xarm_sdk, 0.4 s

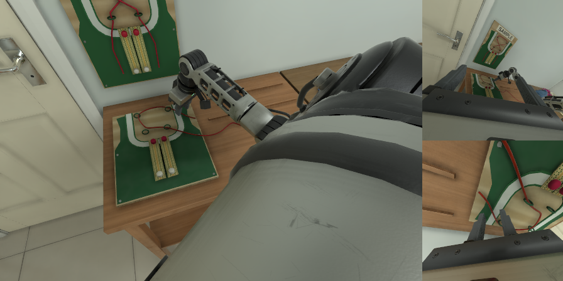R 493 -412 847, 33 0 -94, -2 100 0, 32. L 398 93 1147, 55 -83 -7, -78 -54 32, 110. Base. Head -52 52. Camera 87 -59 1342, 38 -48 -79, -78 -62 0
right.set_servo_cartesian([493.4, -411.8, 846.9, -179.8, 19.5, -178.8])
right.set_gripper_position(246)
left.set_servo_cartesian([398.5, 93.2, 1146.9, 102.1, -70.6, 22.0])
left.set_gripper_position(850)
base.move(0.0, 0.0, 0.0)
head.move(-51.7, 52.0)

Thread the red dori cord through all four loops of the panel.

right.set_servo_cartesian([494.7, -412.4, 844.8, -180.0, 19.7, -177.5])
left.set_servo_cartesian([398.5, 93.3, 1146.9, 102.1, -70.6, 22.0])
base.move(-0.1, 0.0, 0.0)
head.move(-51.6, 51.9)
